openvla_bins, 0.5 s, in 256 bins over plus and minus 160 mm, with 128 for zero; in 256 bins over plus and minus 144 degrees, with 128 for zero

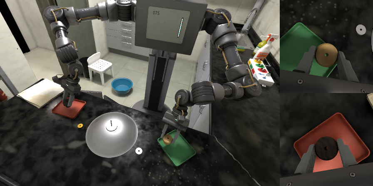R -417 51 796, -36 89 27, -79 -45 42, 44. L 134 215 658, -34 92 19, -86 -39 34, 44. Camera 1418, 6 -73 -68

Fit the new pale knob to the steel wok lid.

127 139 138 128 128 128 81 56 89 115 127 133 132 81
